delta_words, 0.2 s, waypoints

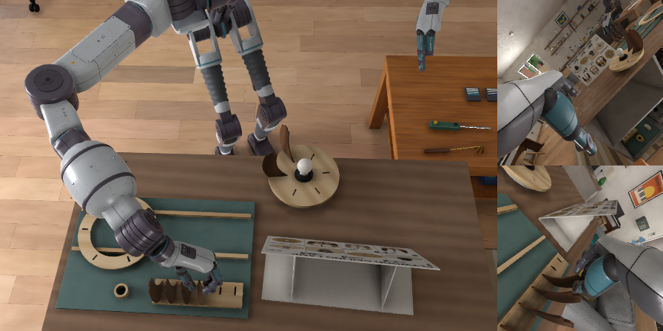R -178 1240 379, -2 94 -34, 100 2 1, 15, tips 22 40 153, 34 75 154, 9 76 155. L 494 1158 1066, 9 93 -36, 30 32 90, 83, tips 21 14 152, 22 -125 154, 8 -54 93. Base. Camera 1394, -4 86 51, 100 4 0

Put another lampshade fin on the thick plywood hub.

R right 0 close 9t500505500i500496500m500494500 L right 0 open 1t501500501i500496499m500500500 B500500500
